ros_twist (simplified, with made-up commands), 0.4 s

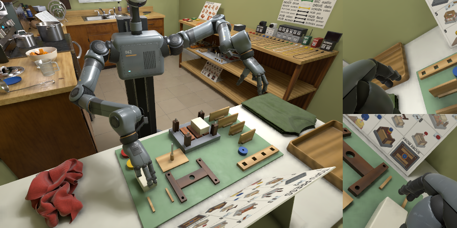R 721 -121 78, -1 -1 -100, 96 28 -1, 96, tips 17 -13 122, 29 106 123, 6 107 125, -13 41 67. L 541 444 254, 0 0 -100, -91 -42 0, 96, tips 17 13 122, 29 -106 123, 6 -107 125, -13 -40 66. Camera 1155 -154 672, -76 25 -60, 31 95 0

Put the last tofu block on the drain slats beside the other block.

right_twist: {linear: {x: 0.005, y: 0.004, z: -0.050}, angular: {x: 0.02, y: -0.03, z: -0.02}}
right_gripper: {position: 0.085}
right_thumb: {thumb_x: 0.000, thumb_y: 0.025, thumb_z: 0.004}
right_index: {index_x: -0.003, index_y: -0.025, index_z: 0.003}
right_middle: {middle_x: 0.000, middle_y: -0.028, middle_z: 0.000}
right_ring: {ring_x: 0.000, ring_y: 0.000, ring_z: 0.000}
left_twist: {linear: {x: 0.000, y: 0.000, z: 0.000}, angular: {x: 0.00, y: 0.00, z: 0.00}}
left_gripper: {position: 0.096}
left_thumb: {thumb_x: 0.000, thumb_y: 0.000, thumb_z: 0.000}
left_index: {index_x: 0.000, index_y: 0.000, index_z: 0.000}
left_middle: {middle_x: 0.000, middle_y: 0.000, middle_z: 0.000}
left_ring: {ring_x: 0.000, ring_y: 0.000, ring_z: 0.000}
